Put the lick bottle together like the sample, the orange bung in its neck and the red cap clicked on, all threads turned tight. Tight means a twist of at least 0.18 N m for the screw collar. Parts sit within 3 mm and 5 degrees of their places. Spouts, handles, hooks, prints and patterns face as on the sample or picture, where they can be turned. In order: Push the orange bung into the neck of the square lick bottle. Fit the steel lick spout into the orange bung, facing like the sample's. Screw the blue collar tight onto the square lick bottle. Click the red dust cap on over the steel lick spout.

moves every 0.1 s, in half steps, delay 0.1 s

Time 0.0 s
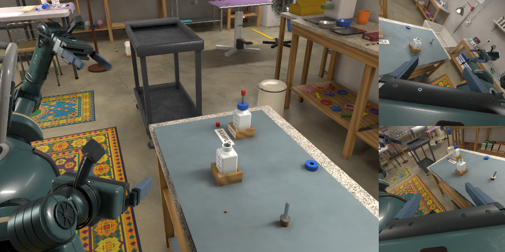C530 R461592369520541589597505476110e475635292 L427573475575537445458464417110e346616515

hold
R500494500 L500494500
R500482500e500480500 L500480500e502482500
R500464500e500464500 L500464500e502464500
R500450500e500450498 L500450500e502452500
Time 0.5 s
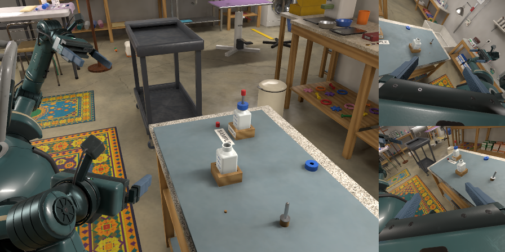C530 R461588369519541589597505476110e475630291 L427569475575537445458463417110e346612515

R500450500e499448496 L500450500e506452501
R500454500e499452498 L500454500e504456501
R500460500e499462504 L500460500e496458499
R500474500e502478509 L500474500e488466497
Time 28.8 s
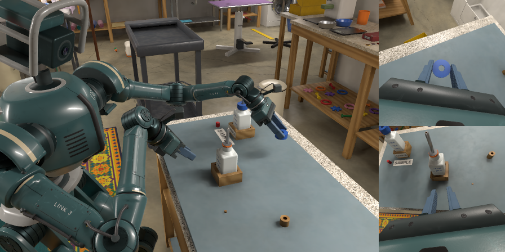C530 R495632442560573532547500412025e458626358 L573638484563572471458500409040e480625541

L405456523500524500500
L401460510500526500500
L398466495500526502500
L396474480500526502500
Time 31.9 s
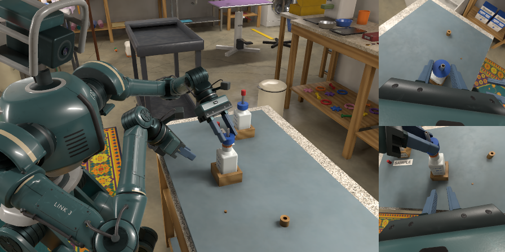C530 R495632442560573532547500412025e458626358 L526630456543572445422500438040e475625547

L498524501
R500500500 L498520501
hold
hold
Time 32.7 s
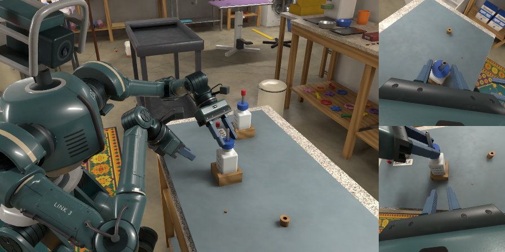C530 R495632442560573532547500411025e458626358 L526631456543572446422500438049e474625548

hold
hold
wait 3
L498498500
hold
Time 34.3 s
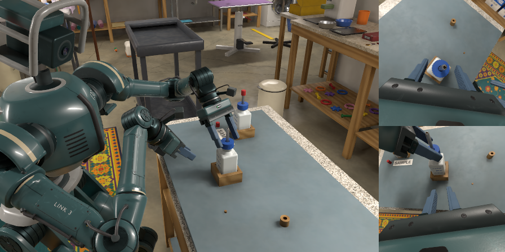C530 R495632442560573532547500411025e458626358 L525632456534584459433490426066e482624538

L500506502488410555500
L500504502492406549500e525488465
L498506501495404546500e524466479
L498504501495404542500e521452489
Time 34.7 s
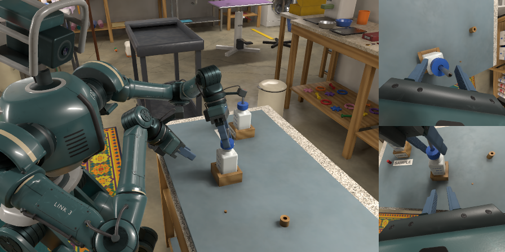C530 R495632442560573532547500411025e458626358 L525633457525592469489471405066e486623532

L498504501498402541500e518448494
L498504500501400537500e519442488
L498504500504400532500e518440486
L498504501505400528500e514450485
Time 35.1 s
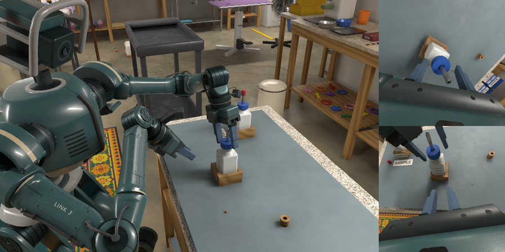C530 R495632442560573532547500411025e458626358 L525634457513598484568479429066e492609529

L498504501508398525488e513456481
L498504501513398524500e515450475
L498502501514404520500e512446478
L500500502510438511500
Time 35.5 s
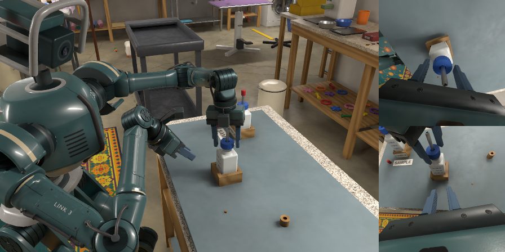C530 R495632442560573532547500412025e458626358 L524635458503600497600497492054e494599525

L500500500503476503500
hold
hold
hold
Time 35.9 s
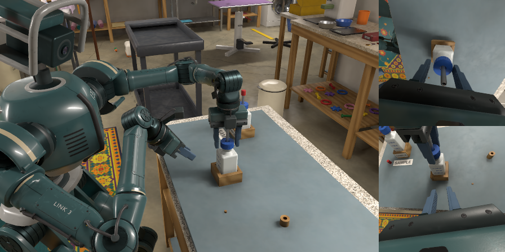C530 R495632442560573532547500412025e458626357 L524635458500600500599500511054e494598524

L501498502500500500500
L503498505500502500476
L503498505500512500500
L501500502500528500500
L500500500500560500500
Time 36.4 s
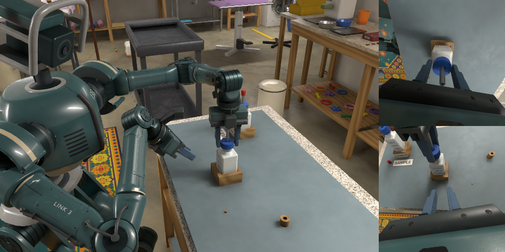C530 R495632442560573532547500412025e458626357 L525635458500600500600500505042e494598524

L500500500500592500500
L500500500500610500500
L500500500500614500500
L500500500500614498500
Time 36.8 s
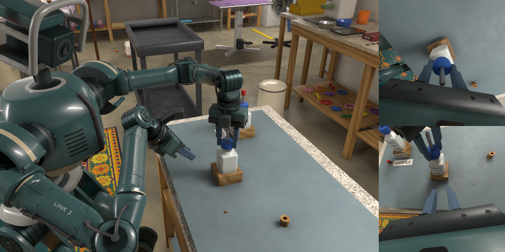C530 R495632442560573532547500412025e458626357 L525635458500600500583500444041e494598524

L502500500500614498500
L502500500500614500500
L502500500500614500500
L500502500500614498500
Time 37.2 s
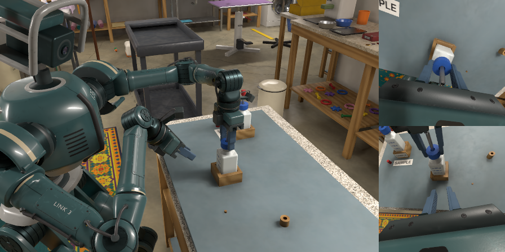C530 R495632442560573532547500412025e458626357 L525635458499600500516500401041e494598524

L500502500500614498500
L500500500500614500500
L502500500500614500500
L500502500500614500500
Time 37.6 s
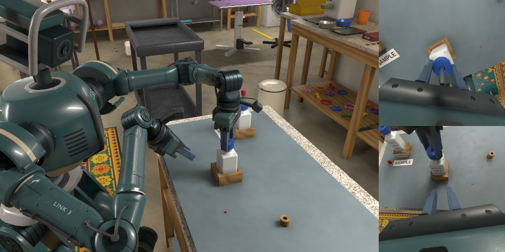C530 R495632442560573532547500412025e458626357 L525635458500600500440500420041e494598524

L500502500500614500500
L500500500500614500500
L502500500500614500500
L500500500500614500500
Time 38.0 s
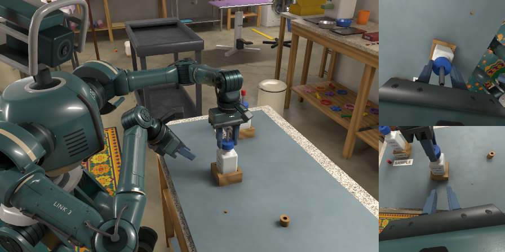C530 R495632442560573532547500412025e458626357 L525635458500600500401500489041e494598524

L500500500500614500500
L500500500500614498500
L500500500500614500500
L502500500500614500500
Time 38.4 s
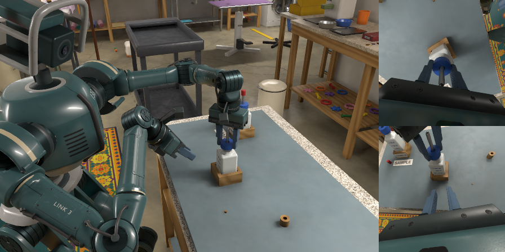C530 R495632442560573532547500412025e458626357 L525635458500600500423500564041e494599524

L502500500500614500500
L500500500500614500500
L500500500500614498500
L500500500500614498500
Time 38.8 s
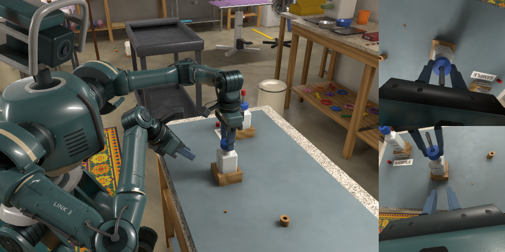C530 R495632442560573532547500412025e458626357 L525635459499600500484500599041e494599524

L500500500500614500500
L500500500500614500500
L500500500500608500500
L500500500500570500500
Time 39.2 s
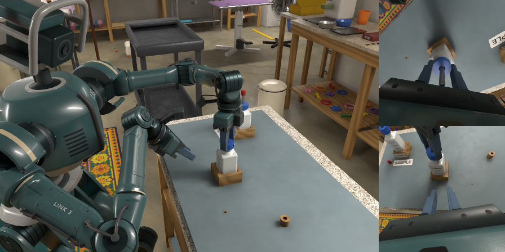C530 R495632442560573532547500412025e458626357 L525635458500600500568500574041e494599524

hold
hold
hold
L500500500500488500511
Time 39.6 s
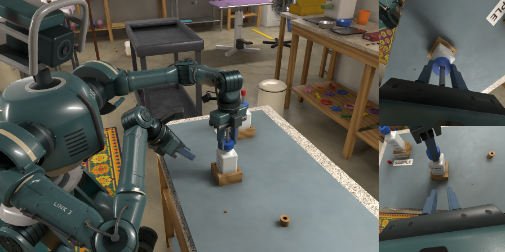C530 R495632442560573532547500412025e458626357 L525635458500600500582500558041e494599524

L500500500500472500500
L500500500500438500500
L500500500500408500500
L500500500500392500500e500494502
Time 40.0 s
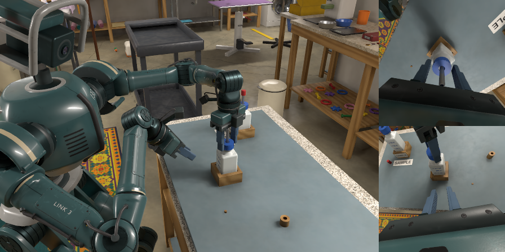C530 R495632442560573532547500412025e458626357 L525635458500600500567500574052e494599524

L500500500500390500500
L500500500500388500500
L500502500500388500500
L500500500500388500500
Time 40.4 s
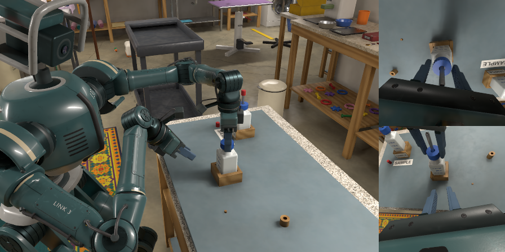C530 R495632442560573532547500412025e457625357 L525635458500600500486500599052e494598524

L500500500500388500500
L500500500500388500500
L500500500500388500500
L500500500500390500500e499494504
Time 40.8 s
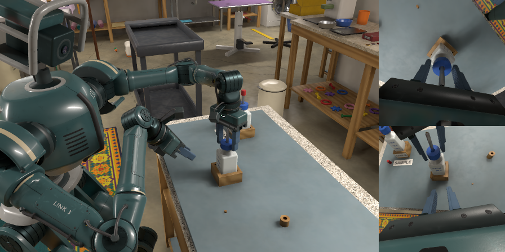C530 R495632442560573532547500412025e457625357 L525635459500600500426500567052e494599524

L500500500500390500500
L500500500500388500500
L500500500500388500500
L500500500500388500500
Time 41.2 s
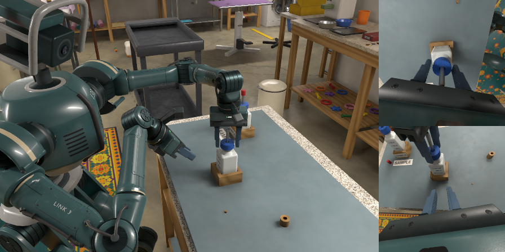C530 R495632442560573532547500411025e457626357 L525635458500600500400500494052e494598524

L500500500500388500500
L500500500500388500500
L500500500500388500500
Re502500500 L500500500500388500500e500494502
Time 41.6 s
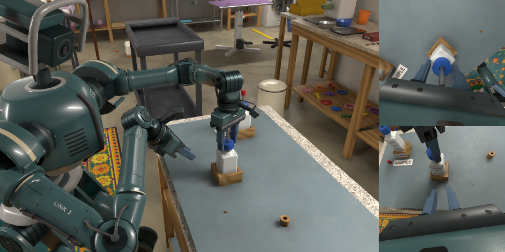C530 R495632442560573532547500412025e457625357 L525635458500600500442500418052e494599524

L500500500500388500500
L500498500500390500500
L500500500500390500500
L500500500500388500500
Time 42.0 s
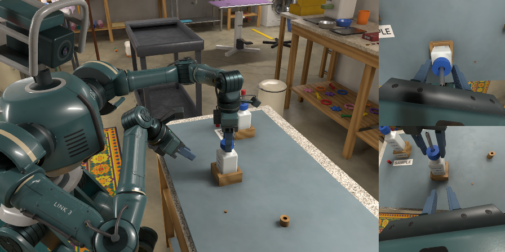C530 R495632442560573532547500411025e458626357 L525635458500600500518500402052e494598524

L500500500500396500478
L500500502500444500500
L500502502500500500500
L500500500500556500500
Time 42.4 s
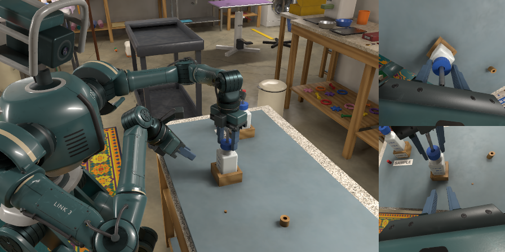C530 R495632442560573532547500412025e458626357 L525635459500600500566500425041e494598525

L500500500500592500500
L500500500500608500500
L500500500500612500500
L500500500500612498500
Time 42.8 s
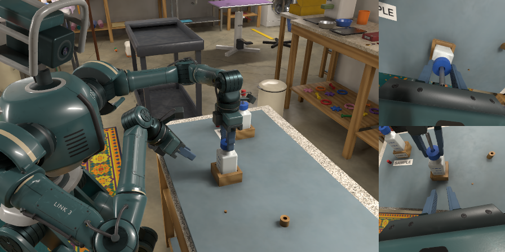C530 R495632442560573532547500412025e458626357 L525635459500600500519500402041e494598525

L500500500500612498500
L502500500500612500500
L502502500500612500500
L500502500500612498500
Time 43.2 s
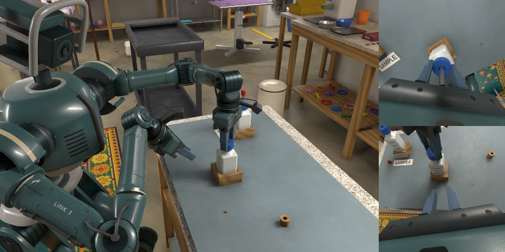C530 R495632442560573532547500412025e458626357 L525635459499600500435499424041e494599524

L500502500500610498500
L502500500500610500500
L502500500500612500500
L500502500500612498500
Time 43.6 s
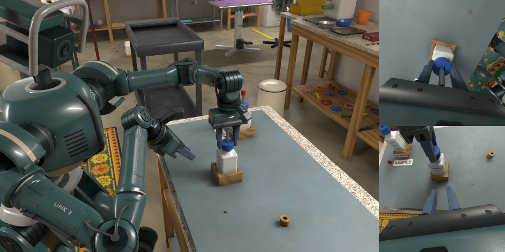C530 R495632442560573532547500412025e458626357 L525636459499600500400499493041e494599524

L500502500500612498500
L500502500500612500500
L502502500500612500500
L500502500500612500500
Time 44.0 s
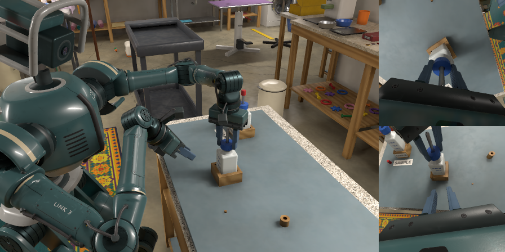C530 R495632442560573532547500412025e458626357 L525636459500600500425499566041e494599524

L500502500498612500500
L500502500498612500500
L502502500500612500500
L502502499500610500500
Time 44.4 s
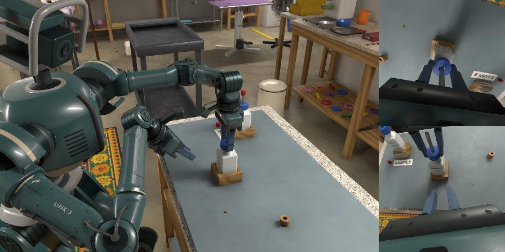C530 R495632442560573532547500412025e458626357 L525636459500600500485500599041e494599524

L500500500500610500500
L500500500498612500500
L500502500500606500500
L500500500500568500500
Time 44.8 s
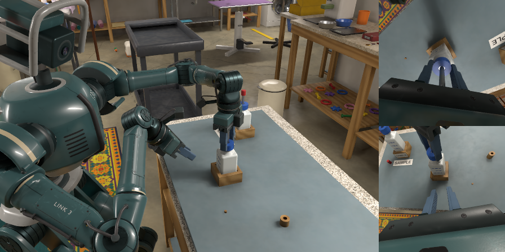C530 R495632442560573532547500412025e458626357 L525636459500600500560500580041e494599524

hold
L500500500500504500500
hold
L500500500500498500511
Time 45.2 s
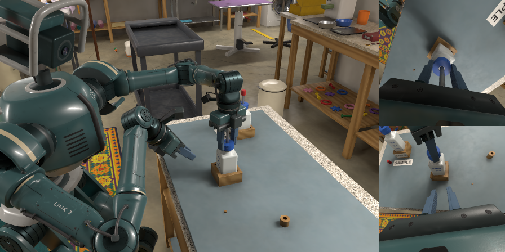C530 R495632442560573532547500412025e458626357 L525636459500600500581500559041e494599524

L500500500500488500500
L500500500500472500500
L500500500500440500500
L500500500500410500500e500494502
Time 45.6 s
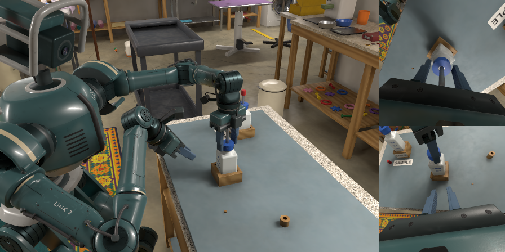C530 R495632442560573532547500412025e458626357 L525636459500600500572500570052e494599524

L500500500500392500500
L500500500500388500500
L500502500500388500500
L500500500500390500500
